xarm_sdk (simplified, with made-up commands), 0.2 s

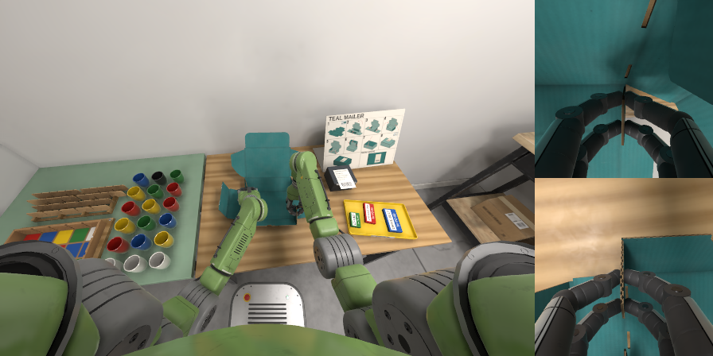R 446 -125 76, -26 0 -97, -1 100 0, 0, tips 19 -7 145, 18 5 145, -18 5 145, -18 -7 145. L 544 99 62, 69 21 -69, -18 98 11, 0, tips 19 5 145, 18 -7 146, -18 -6 146, -18 6 146. Base. Head 0 54. Camera 103 0 798, 58 0 -81, 0 -100 0
right.set_servo_cartesian([445.6, -124.7, 75.6, 179.9, -15.1, -179.4])
right.set_gripper_position(0)
right.move_thumb(18.5, -7.0, 145.3)
right.move_index(18.4, 4.9, 145.5)
right.move_middle(-18.4, 4.6, 145.4)
right.move_ring(-18.4, -7.3, 145.0)
left.set_servo_cartesian([543.6, 98.6, 62.0, 170.6, 45.3, -176.3])
left.set_gripper_position(0)
left.move_thumb(18.9, 5.2, 145.2)
left.move_index(18.4, -6.7, 145.9)
left.move_middle(-18.4, -6.4, 145.7)
left.move_ring(-18.4, 5.7, 145.6)
base.move(0.0, 0.0, 0.0)
head.move(0.1, 54.4)

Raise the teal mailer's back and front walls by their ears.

right.set_servo_cartesian([444.6, -124.8, 70.6, 180.1, -15.2, -179.8])
right.move_thumb(18.4, 23.1, 125.2)
right.move_index(18.4, -34.0, 114.7)
right.move_middle(-18.4, -35.3, 113.3)
right.move_ring(-18.4, 31.6, 116.1)
left.set_servo_cartesian([543.7, 99.0, 57.9, 170.4, 44.9, -176.6])
left.move_thumb(18.9, 14.2, 143.7)
left.move_index(18.4, -8.2, 143.4)
left.move_middle(-18.4, 4.6, 139.7)
left.move_ring(-18.4, -4.3, 140.1)
base.move(-0.1, -0.2, 0.0)
